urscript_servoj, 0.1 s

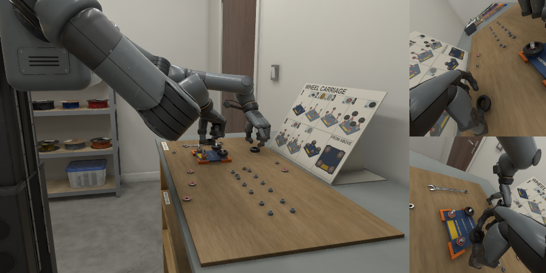R joints 43 20 -74 103 18 -67 52, 457 148 977, 0 0 -100, 77 64 0, 20, tips 17 22 107, 26 70 109, 6 45 63, -13 42 57. L joints 45 40 -38 58 90 -64 -64, 657 247 934, 0 -1 -100, -35 94 -1, 27, tips 17 -16 107, 27 -76 109, 6 -44 75, -13 -41 66. Torso joints 809. Base. Camera 243 -835 1243, 19 95 -23, 98 -19 0
servoj([0.7566, 0.3419, -1.2982, 1.7947, 0.3060, -1.1649, 0.9146]) # right
rq_move(203) # right
set_thumb([0.017, 0.022, 0.107]) # right
set_index([0.026, 0.070, 0.109]) # right
set_middle([0.006, 0.045, 0.063]) # right
set_ring([-0.013, 0.042, 0.057]) # right
servoj([0.7813, 0.6922, -0.6703, 1.0039, 1.5777, -1.1164, -1.1140]) # left
rq_move(183) # left
set_thumb([0.017, -0.016, 0.107]) # left
set_index([0.027, -0.076, 0.109]) # left
set_middle([0.006, -0.044, 0.075]) # left
set_ring([-0.013, -0.041, 0.066]) # left
set_torso([0.809])
set_base([0.000, 0.000, 0.0000])

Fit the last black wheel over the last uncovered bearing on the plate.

servoj([0.7518, 0.3326, -1.3051, 1.7844, 0.2969, -1.1568, 0.9186]) # right
rq_move(244) # right
set_thumb([0.018, 0.030, 0.106]) # right
set_index([0.025, 0.063, 0.106]) # right
set_middle([0.006, 0.044, 0.064]) # right
rq_move(184) # left
set_index([0.026, -0.076, 0.109]) # left
set_base([0.000, 0.000, 0.0003])
